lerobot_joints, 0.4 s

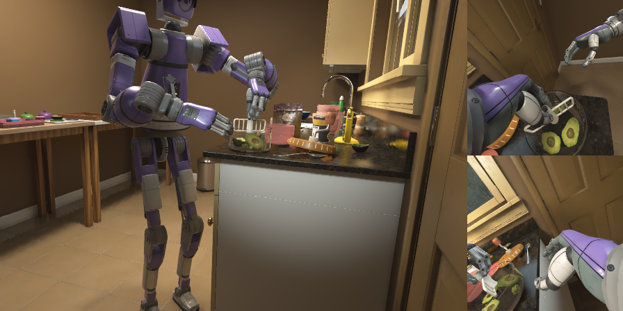R joints 36 18 -2 83 77 -71 9, 519 -98 1004, -18 86 -47, 98 20 0, 48, tips 15 15 124, 21 79 126, 4 78 125, -12 79 121. L joints 59 44 -50 120 50 -78 46, 444 89 1032, -10 -16 -98, -95 30 5, 12, tips 15 -32 125, 24 -58 125, 6 -60 126, -10 -43 56. Torso joints 518. Base. Camera 1251 -650 1099, -76 63 -19, 63 78 4
{"right_j1.pos": 36.1, "right_j2.pos": 17.5, "right_j3.pos": -2.3, "right_j4.pos": 83.0, "right_j5.pos": 76.6, "right_j6.pos": -71.0, "right_j7.pos": 9.5, "right_grip.pos": 50, "right_thumb_x.pos": 14.9, "right_thumb_y.pos": 15.2, "right_thumb_z.pos": 124.1, "right_index_x.pos": 21.3, "right_index_y.pos": 78.6, "right_index_z.pos": 125.5, "right_middle_x.pos": 4.0, "right_middle_y.pos": 78.3, "right_middle_z.pos": 125.0, "right_ring_x.pos": -12.3, "right_ring_y.pos": 79.1, "right_ring_z.pos": 121.2, "left_j1.pos": 59.4, "left_j2.pos": 44.1, "left_j3.pos": -50.3, "left_j4.pos": 119.9, "left_j5.pos": 49.6, "left_j6.pos": -77.9, "left_j7.pos": 46.1, "left_grip.pos": 12, "left_thumb_x.pos": 15.3, "left_thumb_y.pos": -32.3, "left_thumb_z.pos": 124.5, "left_index_x.pos": 23.7, "left_index_y.pos": -58.1, "left_index_z.pos": 125.5, "left_middle_x.pos": 6.1, "left_middle_y.pos": -60.2, "left_middle_z.pos": 125.5, "left_ring_x.pos": -9.9, "left_ring_y.pos": -43.0, "left_ring_z.pos": 55.7, "t1.pos": 517.6, "forward.pos": 0.0, "left.pos": 0.0, "turn_left.pos": 0.0}

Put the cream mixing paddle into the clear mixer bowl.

{"right_j1.pos": 36.0, "right_j2.pos": 17.5, "right_j3.pos": -2.3, "right_j4.pos": 83.1, "right_j5.pos": 76.6, "right_j6.pos": -71.0, "right_j7.pos": 9.5, "right_grip.pos": 50, "right_thumb_x.pos": 15.0, "right_thumb_y.pos": 15.7, "right_thumb_z.pos": 124.1, "right_index_x.pos": 21.3, "right_index_y.pos": 77.9, "right_index_z.pos": 125.5, "right_middle_x.pos": 4.1, "right_middle_y.pos": 77.6, "right_middle_z.pos": 125.0, "right_ring_x.pos": -12.3, "right_ring_y.pos": 78.6, "right_ring_z.pos": 121.2, "left_j1.pos": 57.8, "left_j2.pos": 44.2, "left_j3.pos": -51.0, "left_j4.pos": 119.2, "left_j5.pos": 47.8, "left_j6.pos": -75.9, "left_j7.pos": 45.3, "left_grip.pos": 0, "left_thumb_x.pos": 14.3, "left_thumb_y.pos": -40.3, "left_thumb_z.pos": 121.5, "left_index_x.pos": 23.2, "left_index_y.pos": -56.2, "left_index_z.pos": 125.0, "left_middle_x.pos": 5.9, "left_middle_y.pos": -53.9, "left_middle_z.pos": 123.3, "left_ring_x.pos": -9.9, "left_ring_y.pos": -42.8, "left_ring_z.pos": 56.0, "t1.pos": 517.6, "forward.pos": 0.0, "left.pos": 0.0, "turn_left.pos": 0.0}
